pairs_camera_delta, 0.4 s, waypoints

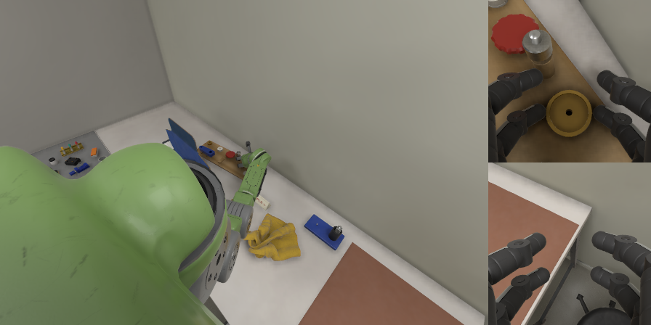R 623 444 281, 20 2 98, 96 20 -20, 40, tips 18 -28 146, 18 28 147, -18 28 147, -18 -28 147. L 10 -13 1051, -23 0 97, 95 -22 22, 47, tips 18 31 147, 18 -32 147, -18 -30 147, -18 31 147. Base. Head 51 45. Camera 1635, 0 -70 -71

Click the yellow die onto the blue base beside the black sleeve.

R: position x=+0 y=+0 z=+0 grip=+1 thumb thumb_x=+0 thumb_y=+0 thumb_z=+1 index index_x=+0 index_y=+0 index_z=-1 middle middle_x=+0 middle_y=+0 middle_z=-1 ring ring_x=+0 ring_y=+0 ring_z=-1 | L: position x=+0 y=+0 z=+0 rotation rx=+0.0 ry=+0.1 rz=+0.1 grip=-6 thumb thumb_x=+0 thumb_y=-4 thumb_z=+0 index index_x=+0 index_y=+4 index_z=+0 middle middle_x=+0 middle_y=+1 middle_z=+0 ring ring_x=+0 ring_y=+0 ring_z=+0
